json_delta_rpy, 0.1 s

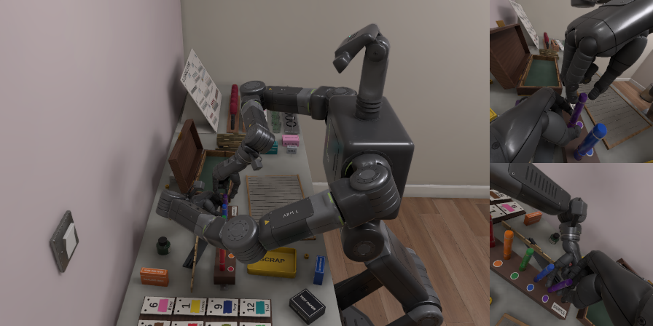R 382 -60 146, 0 0 -100, 99 11 0, 11, tips 15 28 125, 15 65 125, 6 44 74, -10 40 66, -21 39 60. L 385 -59 71, -74 -1 -67, -2 100 0, 12, tips 15 -28 124, 15 -65 126, 7 -44 65, -10 -42 58, -21 -40 53. Base. Camera 310 999 980, 1 -83 -56, -100 -2 2

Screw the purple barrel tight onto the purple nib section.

{"left": {"middle": {"middle_x": 0.0, "middle_y": 2.4, "middle_z": 2.0}, "ring": {"ring_x": 0.1, "ring_y": 1.0, "ring_z": 4.9}}}
